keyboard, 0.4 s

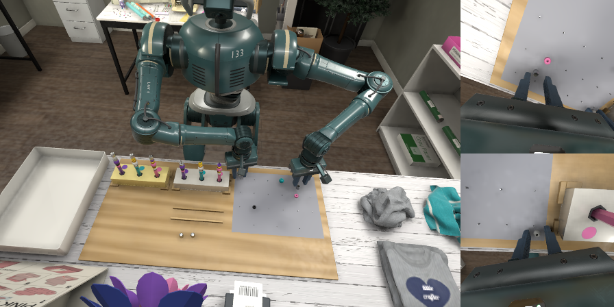R 63 824 574, 0 100 -1, -98 0 -21, 29. L 282 790 522, -1 100 0, -98 -1 -19, 28. Base. Camera 1647, 3 77 64, 100 -3 0

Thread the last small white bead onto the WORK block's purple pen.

R> r1 x21
